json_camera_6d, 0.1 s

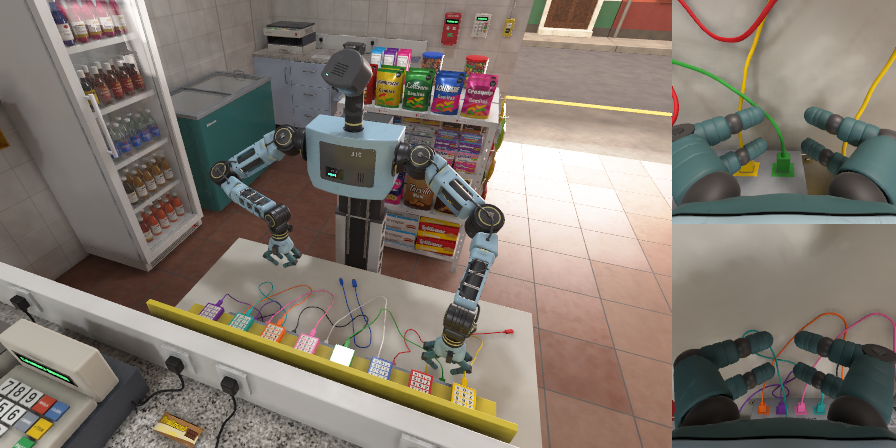R -194 149 1320, 0 80 61, 95 20 -26, 18, tips 19 -17 109, 19 17 109, -19 17 109, -19 -17 109. L 321 426 1066, 0 80 60, 94 20 -26, 34, tips 19 25 110, 19 -25 110, -19 -25 110, -19 26 110. Base. Camera 1013, 0 -80 -61
{"right": {"position": [-0.194, 0.149, 1.320], "rotation": [0.326, -0.573, 0.752, 0.945, 0.197, -0.260], "gripper": 0.018, "thumb": [0.019, -0.017, 0.109], "index": [0.019, 0.017, 0.109], "middle": [-0.019, 0.017, 0.109], "ring": [-0.019, -0.017, 0.109]}, "left": {"position": [0.321, 0.426, 1.066], "rotation": [0.330, -0.564, 0.757, 0.944, 0.200, -0.263], "gripper": 0.034, "thumb": [0.019, 0.025, 0.110], "index": [0.019, -0.025, 0.110], "middle": [-0.019, -0.025, 0.110], "ring": [-0.019, 0.026, 0.110]}, "base": [0.000, 0.000, 0.000]}

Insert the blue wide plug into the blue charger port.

{"right": {"position": [-0.194, 0.149, 1.319], "rotation": [0.326, -0.573, 0.752, 0.945, 0.197, -0.260], "gripper": 0.018, "thumb": [0.019, -0.018, 0.109], "index": [0.019, 0.017, 0.109], "middle": [-0.019, 0.017, 0.109], "ring": [-0.019, -0.017, 0.109]}, "left": {"position": [0.331, 0.407, 1.086], "rotation": [0.331, -0.568, 0.754, 0.944, 0.204, -0.261], "gripper": 0.039, "thumb": [0.019, 0.028, 0.112], "index": [0.019, -0.028, 0.112], "middle": [-0.019, -0.028, 0.113], "ring": [-0.019, 0.029, 0.113]}, "base": [0.000, 0.000, 0.000]}
